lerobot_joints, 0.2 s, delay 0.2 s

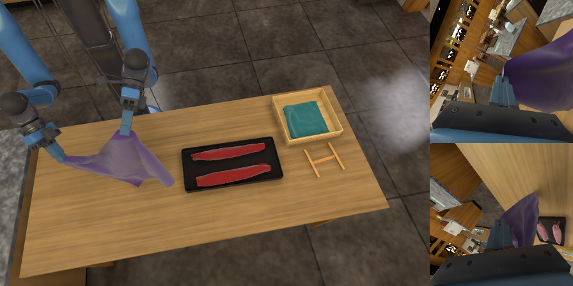R joints -11 10 126 9 -96 -57, 554 -87 332, 60 28 -75, -78 38 -49, 2. L joints 7 14 136 25 -83 99, 590 184 486, 89 -31 -33, -41 -25 -87, 2. Torso joints 799. Base. Camera 991 387 1121, -44 7 -90, 20 98 -2
{"right_j1.pos": -11.0, "right_j2.pos": 10.3, "right_j3.pos": 126.5, "right_j4.pos": 9.2, "right_j5.pos": -95.9, "right_j6.pos": -56.9, "right_grip.pos": 2, "left_j1.pos": 7.0, "left_j2.pos": 14.5, "left_j3.pos": 136.3, "left_j4.pos": 25.0, "left_j5.pos": -82.7, "left_j6.pos": 99.5, "left_grip.pos": 2, "t1.pos": 798.8, "forward.pos": 0.0, "left.pos": 0.0, "turn_left.pos": 0.0}

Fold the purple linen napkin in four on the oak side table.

{"right_j1.pos": -11.5, "right_j2.pos": 12.6, "right_j3.pos": 126.9, "right_j4.pos": 4.0, "right_j5.pos": -97.4, "right_j6.pos": -62.6, "right_grip.pos": 0, "left_j1.pos": 11.6, "left_j2.pos": 12.4, "left_j3.pos": 134.4, "left_j4.pos": 34.8, "left_j5.pos": -79.2, "left_j6.pos": 108.6, "left_grip.pos": 2, "t1.pos": 798.8, "forward.pos": 0.0, "left.pos": -0.1, "turn_left.pos": 0.0}
